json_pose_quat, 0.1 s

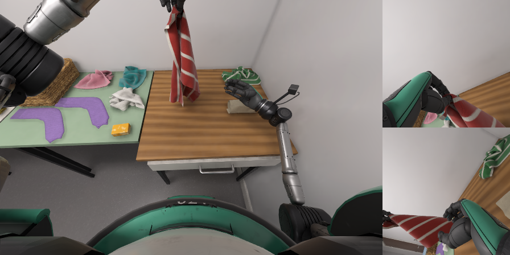R 537 -158 1020, 15 96 25, 98 -10 -19, 34, tips 15 23 124, 21 72 125, 4 72 126, -12 73 122, -27 75 109. L 599 35 1240, 39 9 -92, -89 -21 -40, 0, tips 15 -43 122, 16 -58 125, 5 -55 125, -12 -50 121, -28 -52 109. Base. Head 0 52. Camera 103 0 1348, 57 0 -82, 0 -100 0
{"right": {"position": [0.537, -0.158, 1.020], "rotation": [0.571, -0.502, -0.352, -0.546], "gripper": 0.034, "thumb": [0.015, 0.023, 0.124], "index": [0.021, 0.072, 0.125], "middle": [0.004, 0.072, 0.126], "ring": [-0.012, 0.073, 0.122], "little": [-0.027, 0.075, 0.109]}, "left": {"position": [0.599, 0.035, 1.240], "rotation": [0.159, -0.768, 0.607, -0.130], "gripper": 0.000, "thumb": [0.015, -0.043, 0.122], "index": [0.016, -0.058, 0.125], "middle": [0.005, -0.055, 0.125], "ring": [-0.012, -0.050, 0.121], "little": [-0.028, -0.052, 0.109]}, "base": [0.000, 0.000, 0.000], "head": [-0.001, 0.899]}

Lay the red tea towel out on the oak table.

{"right": {"position": [0.530, -0.152, 1.022], "rotation": [0.608, -0.473, -0.315, -0.555], "gripper": 0.036, "thumb": [0.015, 0.022, 0.124], "ring": [-0.013, 0.073, 0.122], "little": [-0.027, 0.075, 0.110]}, "left": {"position": [0.600, 0.029, 1.245], "rotation": [0.169, -0.782, 0.586, -0.128], "thumb": [0.020, -0.071, 0.107], "index": [0.020, -0.036, 0.116], "middle": [0.005, -0.046, 0.121]}}
